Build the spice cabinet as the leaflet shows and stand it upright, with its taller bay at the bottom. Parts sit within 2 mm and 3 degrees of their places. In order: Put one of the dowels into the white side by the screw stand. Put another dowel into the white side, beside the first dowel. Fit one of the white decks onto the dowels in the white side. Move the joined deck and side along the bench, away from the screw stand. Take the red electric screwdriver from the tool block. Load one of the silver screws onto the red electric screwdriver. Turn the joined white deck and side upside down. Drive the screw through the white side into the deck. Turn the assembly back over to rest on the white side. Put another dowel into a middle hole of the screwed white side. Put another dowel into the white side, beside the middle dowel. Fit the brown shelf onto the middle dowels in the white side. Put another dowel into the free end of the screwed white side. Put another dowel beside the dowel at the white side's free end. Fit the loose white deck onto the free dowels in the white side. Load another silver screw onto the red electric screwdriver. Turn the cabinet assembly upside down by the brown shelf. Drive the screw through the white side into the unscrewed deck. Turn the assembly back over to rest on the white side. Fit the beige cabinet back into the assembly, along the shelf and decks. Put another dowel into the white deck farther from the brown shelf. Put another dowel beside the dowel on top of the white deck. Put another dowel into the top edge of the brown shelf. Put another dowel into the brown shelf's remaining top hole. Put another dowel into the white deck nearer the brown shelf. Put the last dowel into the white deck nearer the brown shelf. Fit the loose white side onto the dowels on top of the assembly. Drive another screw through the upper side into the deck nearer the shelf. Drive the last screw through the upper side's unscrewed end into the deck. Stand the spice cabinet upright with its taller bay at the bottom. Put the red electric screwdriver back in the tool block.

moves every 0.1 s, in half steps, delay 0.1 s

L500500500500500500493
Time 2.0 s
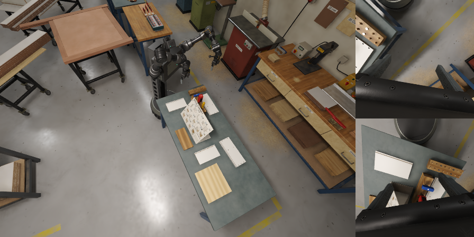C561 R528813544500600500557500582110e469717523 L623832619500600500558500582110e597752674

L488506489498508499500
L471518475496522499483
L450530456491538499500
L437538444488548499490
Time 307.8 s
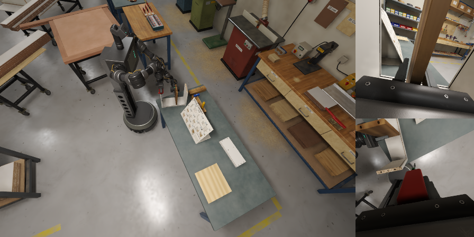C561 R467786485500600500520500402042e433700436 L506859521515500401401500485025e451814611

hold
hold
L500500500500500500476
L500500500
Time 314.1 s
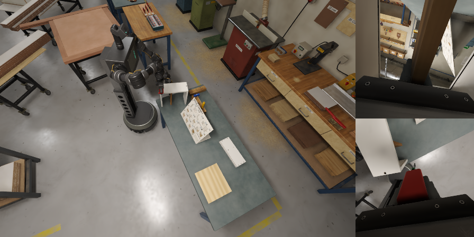C561 R468786484500600500520500402042e433700436 L490850517515499401599501515016e443821633

hold
hold
L496494502
L496500502500500496500
L498504502
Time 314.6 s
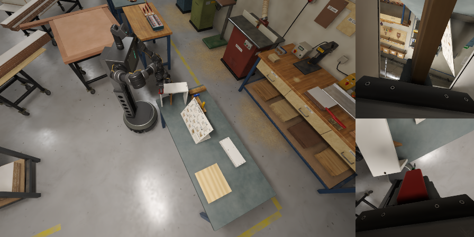C561 R468786484500600500520500402042e433700436 L490851517515499401599501515016e443821633

L498506500500500496500
L498506500
L496506500500500496500
L498506500
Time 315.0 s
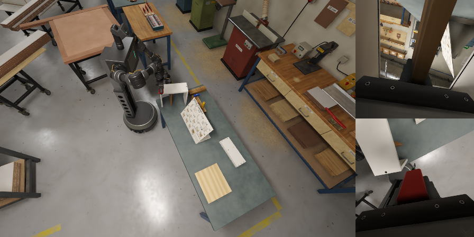C561 R468786484500600500520500402042e433700436 L490854517515500401599500515016e443821631

L496504500500500496500
L496504500
L496506502
L498506502
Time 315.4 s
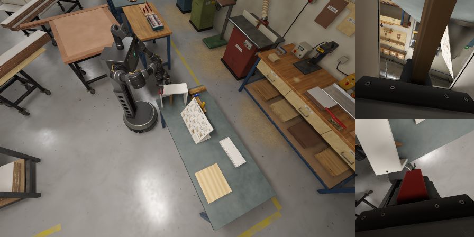C561 R468786484500600500520500402042e433700436 L490856518515500401599500515016e442822630

L498506500
L498504500
L498506500
L496510502
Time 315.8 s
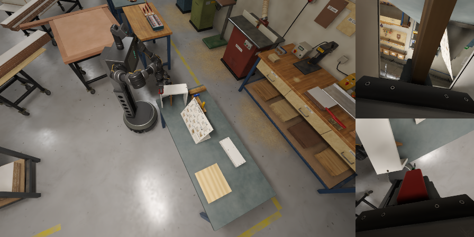C561 R467786485500600500520500402042e433700436 L490857517515500401599500515016e442822629

L500494500
L498494502
hold
hold
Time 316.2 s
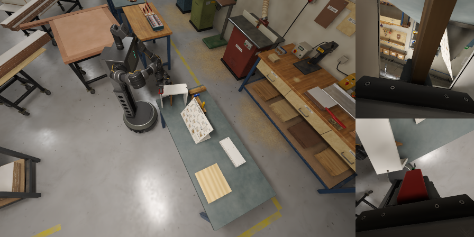C561 R468786484500600500520500402042e433700436 L490857517515500401599500515016e442822629

hold
hold
hold
hold
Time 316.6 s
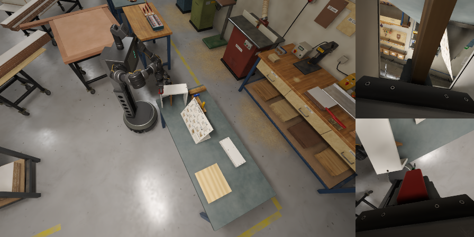C561 R468786484500600500520500402042e433700436 L490857517515500401599500515016e442822629

R496492504500498500500
R494470519500492500500e496476517
R490446537500484500500e486446536
R489424551500478498500e481432546
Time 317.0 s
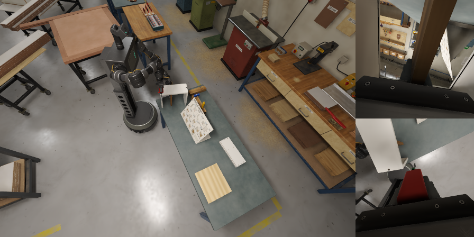C561 R467781488499600500525501403042e432696439 L490857517515500401599500515016e442822629

R486418560500474498500e481438548
R485422566500470500500e487448550
R484436572500466500500e496456555
R482466578500464500500e510470557
